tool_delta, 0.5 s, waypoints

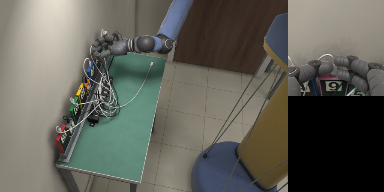R -199 898 967, -93 32 20, 23 3 97, 1, tips 0 -17 159, 15 4 159, -15 10 161. Base. Camera 1889, 3 79 61, 100 -4 0

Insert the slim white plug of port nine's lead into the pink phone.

R495499500499506497499t500507497i500496498m500493497 B500500500
